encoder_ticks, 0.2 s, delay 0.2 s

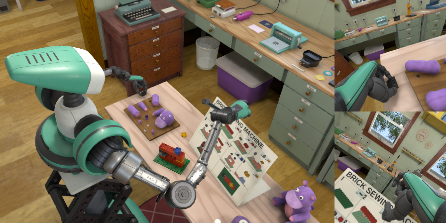R joints 46 51 -29 99 47 -53 27, 622 -242 294, 39 17 -90, 91 9 41, 28, tips 16 17 107, 16 77 108, 6 44 74, -10 40 66, -21 39 59. L joints 13 56 -16 80 80 -39 -1, 517 420 24, 9 -38 -92, -99 -8 -6, 13, tips 15 -28 124, 15 -68 125, 6 -44 66, -10 -40 58, -21 -40 53. Torso joints 306. Base. Camera -188 -869 1254, 41 60 -69, 82 -57 -1
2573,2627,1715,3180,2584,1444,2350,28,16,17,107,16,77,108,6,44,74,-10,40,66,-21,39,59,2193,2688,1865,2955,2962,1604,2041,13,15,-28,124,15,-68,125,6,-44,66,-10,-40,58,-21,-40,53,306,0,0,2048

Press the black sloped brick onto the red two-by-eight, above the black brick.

2573,2627,1715,3180,2585,1444,2350,29,15,16,107,16,77,108,6,44,74,-10,40,66,-22,39,59,2141,2773,1892,3130,2865,1592,2267,0,20,-69,103,23,-26,104,6,-45,63,-10,-41,57,-21,-41,52,306,0,0,2048
